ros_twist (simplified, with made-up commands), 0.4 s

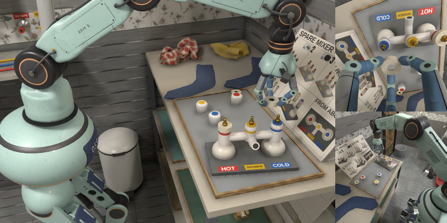R 630 -62 188, -1 1 -100, -82 57 1, 35, tips 0 -25 146, 22 13 146, -22 13 146. Base. Camera 366 -806 645, -4 84 -54, 100 1 -6

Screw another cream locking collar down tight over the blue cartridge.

twist: {linear: {x: 0.034, y: -0.059, z: -0.025}, angular: {x: 0.01, y: 0.00, z: 0.49}}
gripper: {position: 0.020}
thumb: {thumb_x: 0.000, thumb_y: 0.000, thumb_z: 0.000}
index: {index_x: 0.000, index_y: 0.000, index_z: 0.000}
middle: {middle_x: 0.000, middle_y: 0.000, middle_z: 0.000}
cmd_vel: {linear: {x: 0.000, y: 0.000}, angular: {z: 0.000}}
